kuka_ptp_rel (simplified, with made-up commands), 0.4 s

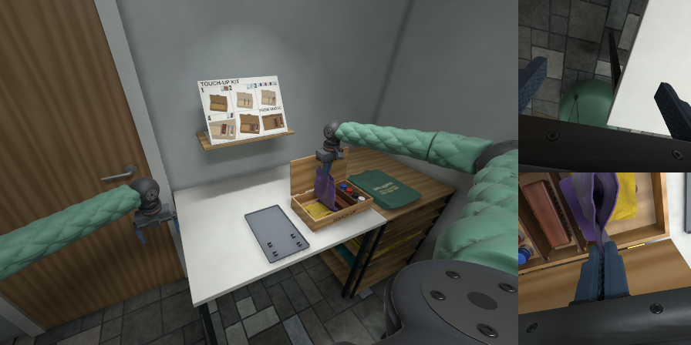R joints 69 87 -77 91 89 -81 16, 637 -794 249, 0 0 -100, 21 98 0, 3. L joints 74 20 -87 90 75 -87 -121, 787 -64 161, 0 0 -100, -18 -98 0, 110. Torso joints 801. Base. Head -35 32. Camera 137 -59 782, 69 -48 -54, -57 -82 0

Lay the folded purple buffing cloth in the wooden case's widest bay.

R: PTP_REL {A1 -1.92, A2 -1.03, A3 -0.57, A4 1.49, A5 -0.86, A6 2.35, A7 1.36}
R: GRIP(0.0)
